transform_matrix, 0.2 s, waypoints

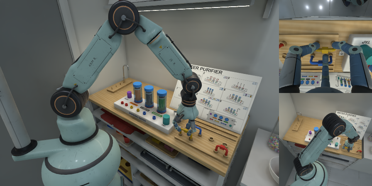R -58 -493 65, 0 -1 -100, 98 20 0, 36, tips 0 -25 146, 24 14 146, -21 12 147. Base. Camera -599 -226 591, 87 -9 -48, -13 -99 -5
matrix: -0.195 0.981 -0.001 -0.058 0.981 0.195 -0.009 -0.493 -0.009 -0.002 -1.000 0.065; gripper: 0.036; thumb: 0.000 -0.025 0.146; index: 0.024 0.014 0.146; middle: -0.021 0.012 0.147
base: 0.000 0.000 0.000

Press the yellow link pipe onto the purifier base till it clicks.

matrix: -0.195 0.981 -0.001 -0.058 0.981 0.195 -0.011 -0.493 -0.011 -0.003 -1.000 0.061; gripper: 0.029; thumb: 0.000 -0.021 0.147; index: 0.022 0.013 0.147; middle: -0.017 0.010 0.147
